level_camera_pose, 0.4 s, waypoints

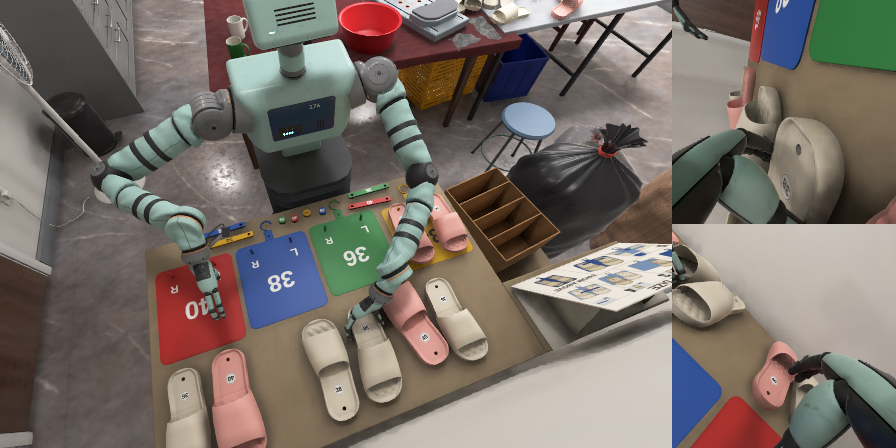R -297 789 245, 6 98 -19, 30 -20 -93, 81, tips 12 -18 99, 18 97 100, 3 98 101. L 84 900 187, 17 85 -50, 94 1 34, 81, tips 11 9 103, 18 -83 105, 4 -85 105. Base. Camera 1715, 0 86 50, 100 0 0
R426697311506598481530480407081t500500500i500500500m500500500 L521725297517585450594501534081t500500500i500500500m500500500 B500500500

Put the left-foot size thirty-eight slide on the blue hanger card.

L521712297517585449594501534066t504454500i499534498m500517500
